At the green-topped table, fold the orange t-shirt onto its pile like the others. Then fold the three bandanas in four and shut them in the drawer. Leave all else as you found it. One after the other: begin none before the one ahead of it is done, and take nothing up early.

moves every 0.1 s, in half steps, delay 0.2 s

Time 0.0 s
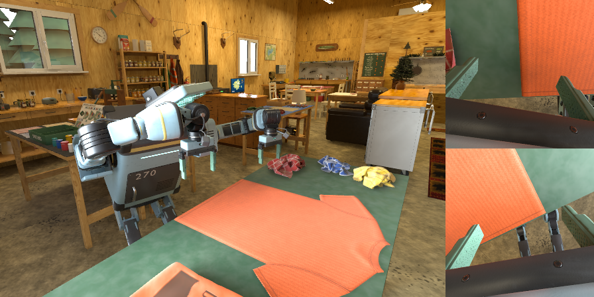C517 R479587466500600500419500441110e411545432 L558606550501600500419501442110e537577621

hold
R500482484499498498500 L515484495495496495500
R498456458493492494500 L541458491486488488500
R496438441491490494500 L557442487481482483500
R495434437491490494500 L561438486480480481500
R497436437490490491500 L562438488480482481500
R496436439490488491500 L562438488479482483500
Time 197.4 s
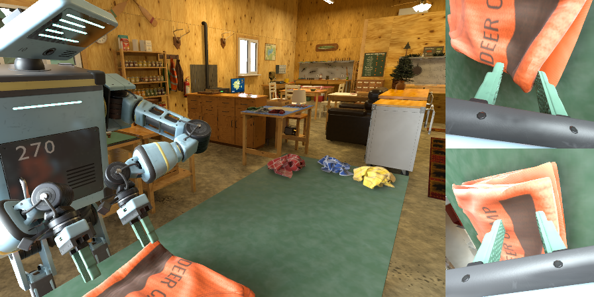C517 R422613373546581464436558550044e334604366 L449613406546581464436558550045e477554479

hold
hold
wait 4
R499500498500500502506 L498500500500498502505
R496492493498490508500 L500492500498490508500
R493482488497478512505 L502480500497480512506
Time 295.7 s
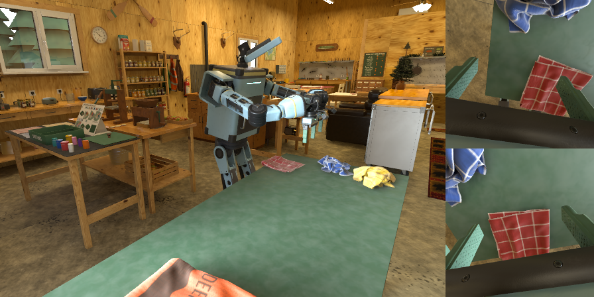C517 R620593596500600500438500421110e546554580 L645593637500600500438500421110e647552712

B506501500
B505501500
B505501500
B504501500
B503501500
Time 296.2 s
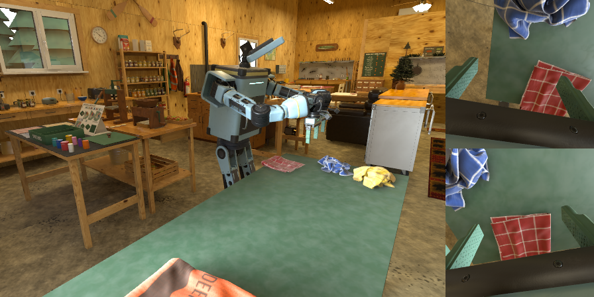C517 R623593594500600500438500421110e550554578 L649593635500600500438500421110e651552711

B502501500
hold
hold
hold
hold
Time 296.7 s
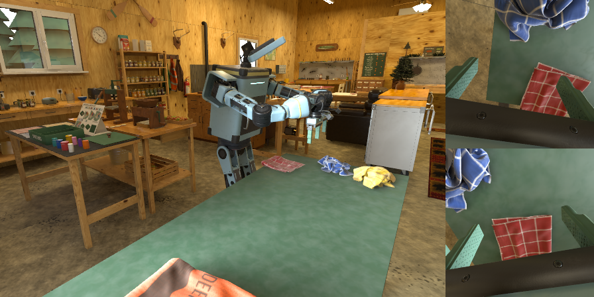C517 R625593594500600500438500421110e551554578 L650593634500600500438500421110e652552710

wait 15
R499500498 L499500498 B500500501
R495500495500502500500 L498500493500502500500 B500500504
R492500492 L497500489 B500500506
R488500489500504500500 L493500486500504500500 B500500508
R486500488500504500500 L492500484500504500500 B500500510
R485500486500504500500 L492500482500504500500 B500500512
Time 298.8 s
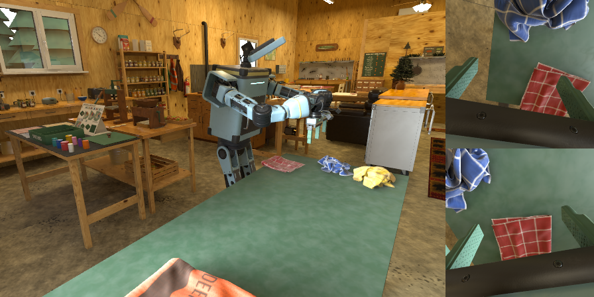C517 R625593594500600500439500421110e551554577 L650593634500600500438500421110e651551710

R482500481500506500500 L489500477500506500500 B499500514
R480500479500506500500 L488500474500506500500 B499500516
R478500478500508500500 L486500472500508500500 B500500517
R477500478500508500500 L487500470500508500500 B500500518
R476502474500508500500 L487500468500508500500 B499500520
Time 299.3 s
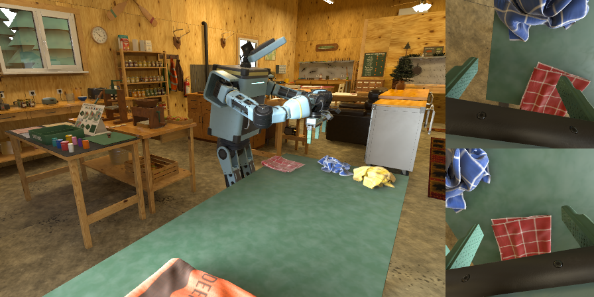C517 R625593594500600500439500421110e552555575 L650593634500600500438500421110e648551710

R474500473500508500500 L485500468500508500500 B499500521
R469498474500508500500 L482498465498508500500 B500500522
R470500472500510500500 L482500463498510500500 B500500523
R470502470500510500500 L484502463500510500500 B499500523
R470500470500510502500 L484500463500510500500 B499500523
